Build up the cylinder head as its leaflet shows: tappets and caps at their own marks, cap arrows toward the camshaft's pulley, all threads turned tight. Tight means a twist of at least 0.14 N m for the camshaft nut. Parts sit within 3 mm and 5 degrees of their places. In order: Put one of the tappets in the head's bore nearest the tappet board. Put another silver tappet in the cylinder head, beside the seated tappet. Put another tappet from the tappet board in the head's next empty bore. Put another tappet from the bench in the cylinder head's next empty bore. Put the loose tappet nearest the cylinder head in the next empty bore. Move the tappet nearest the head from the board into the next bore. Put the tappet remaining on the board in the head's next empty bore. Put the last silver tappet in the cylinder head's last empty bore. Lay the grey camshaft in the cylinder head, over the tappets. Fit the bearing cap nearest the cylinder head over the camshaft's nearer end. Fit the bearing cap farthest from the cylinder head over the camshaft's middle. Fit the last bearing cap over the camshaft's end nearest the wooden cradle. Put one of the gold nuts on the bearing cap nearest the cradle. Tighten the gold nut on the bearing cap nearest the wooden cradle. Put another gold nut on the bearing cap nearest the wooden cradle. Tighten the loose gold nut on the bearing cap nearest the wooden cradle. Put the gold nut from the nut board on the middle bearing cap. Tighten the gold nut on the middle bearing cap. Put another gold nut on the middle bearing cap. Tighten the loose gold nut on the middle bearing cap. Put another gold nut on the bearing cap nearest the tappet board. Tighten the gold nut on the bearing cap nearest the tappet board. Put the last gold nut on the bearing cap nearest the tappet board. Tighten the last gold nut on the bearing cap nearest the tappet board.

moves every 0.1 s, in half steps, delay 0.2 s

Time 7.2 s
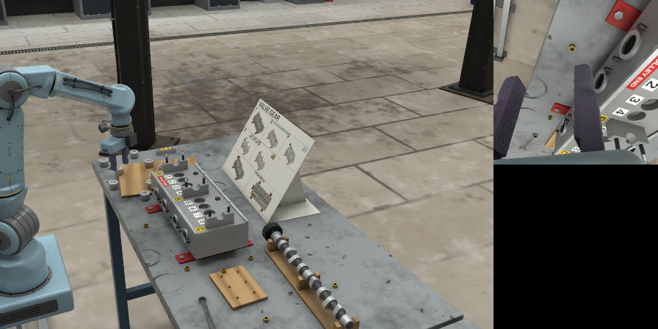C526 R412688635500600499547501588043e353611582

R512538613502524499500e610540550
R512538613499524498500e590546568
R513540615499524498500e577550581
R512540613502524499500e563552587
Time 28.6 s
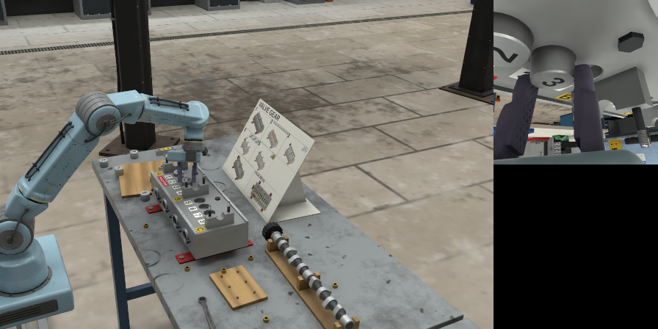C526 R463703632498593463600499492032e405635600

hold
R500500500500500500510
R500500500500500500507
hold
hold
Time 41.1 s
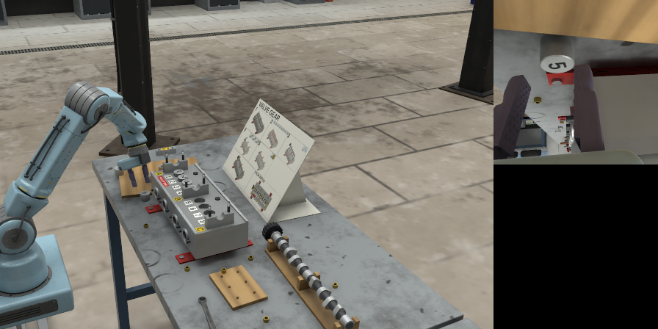C526 R421721666524593472577499564039e394632612

R505532488
R501522497
hold
hold
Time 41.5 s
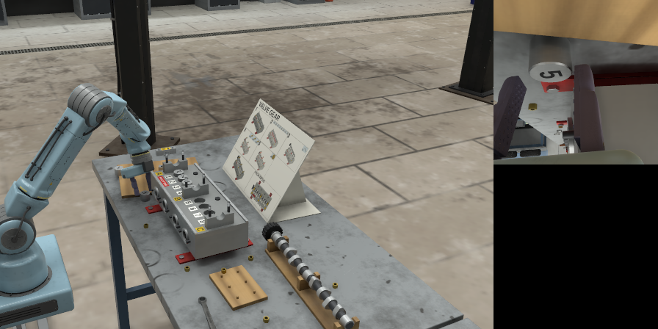C526 R425727661524593471577500564043e397633611

hold
R500500500500500500460
R500500500500500500460
R500500500500500500460
hold
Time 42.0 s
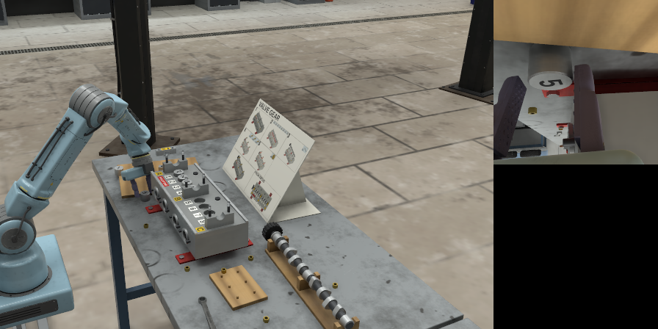C526 R425728661524593471577500564041e397634612

hold
hold
R500494500
R499466498
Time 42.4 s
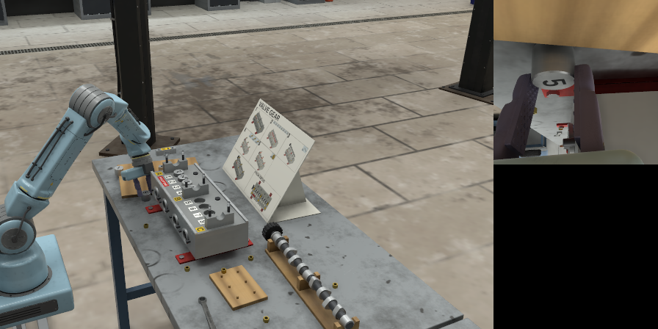C526 R425728661524593471577500564031e397634612

R499434496501498502500
R498406492501494502500e463464463
R498388486499492504500e455458455
R497382482499490504500e447458458
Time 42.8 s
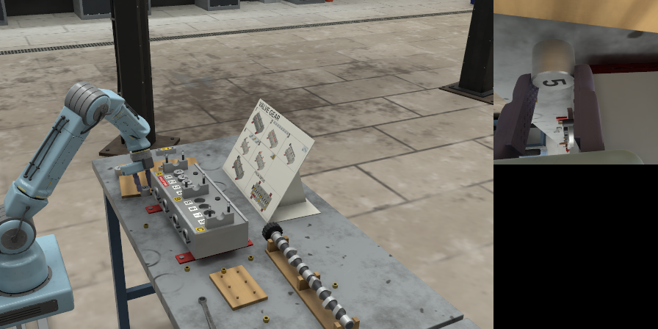C526 R425721661524593472576500565031e394630609

R495382483499488504500e446462460
R494386481499488504500
R495396476500486506500
R497426470500480508500
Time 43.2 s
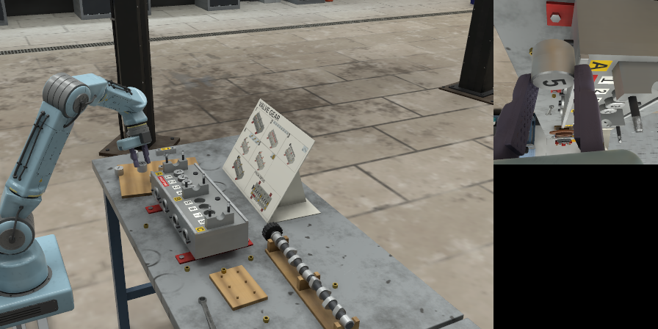C526 R424696657523594474571502571031e383621600

R499458463502472512500
R501482449503454516500
R502496439504440520500
R504500438505436517500
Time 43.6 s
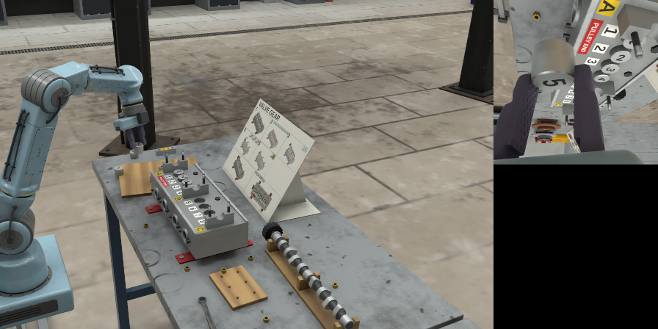C526 R423679651521595478558506581031e373616592

R508500443507436515500
R509498447507438515500
R515500454506438513500
R520500456507434510500
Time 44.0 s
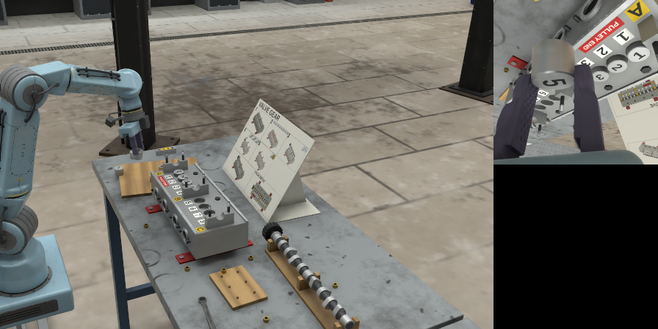C526 R423679638517598490515507599031e362612584

R524500457509434508500
R529498460510434505500
R534500462511432503500
R542500466513432500500
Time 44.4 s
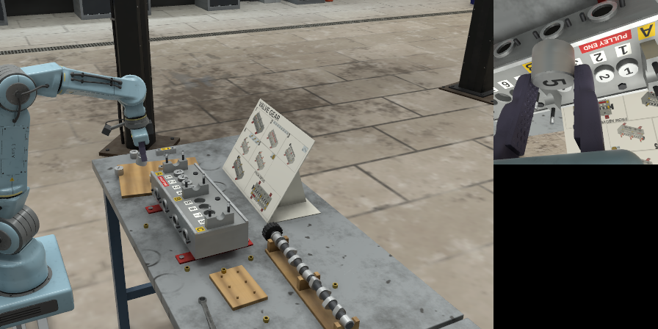C526 R428679628510599502467502594031e358611581

R552498465516428497500e544508467
R560500465518424497500
R570500464519420492500
R578500469520420490500
